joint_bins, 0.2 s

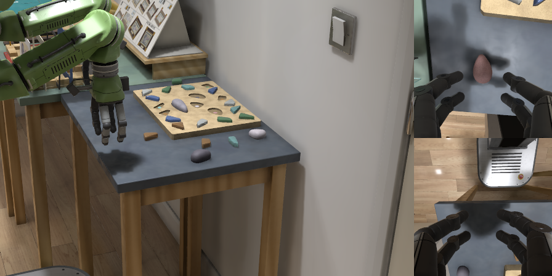R joints -5 -66 51 128 121 146 37, 217 -186 76, 2 0 -100, 0 100 0, 41, tips 18 -29 146, 18 29 146, -18 28 146, -18 -28 146. L joints 0 -68 77 94 47 -129 140, 294 198 43, 0 0 -100, 7 -100 1, 59, tips 18 37 147, 18 -38 147, -18 -37 147, -18 37 147. Torso joints 696. Base. Camera -178 -1640 757, 37 83 -42, 92 -40 2

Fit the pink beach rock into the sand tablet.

128 128 128 128 128 128 128 83 128 128 128 128 128 128 128 128 128 128 128 128 128 128 128 129 128 128 128 120 128 128 128 128 128 128 128 128 128 128 128 128 128 128 128 128
